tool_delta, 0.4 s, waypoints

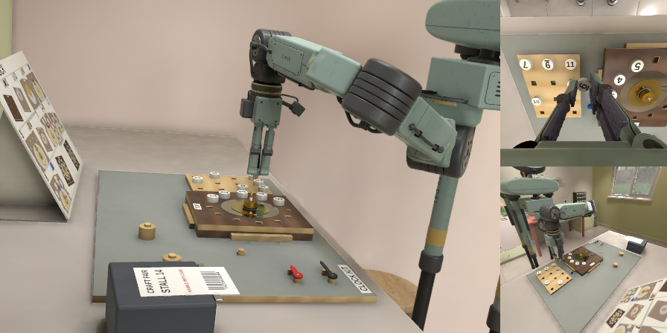R 48 295 1241, -1 100 0, 21 0 -98, 21. Base. Camera 383, 3 24 97, 99 -11 0

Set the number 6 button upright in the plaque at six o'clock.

R519573499500501402479 B500500500
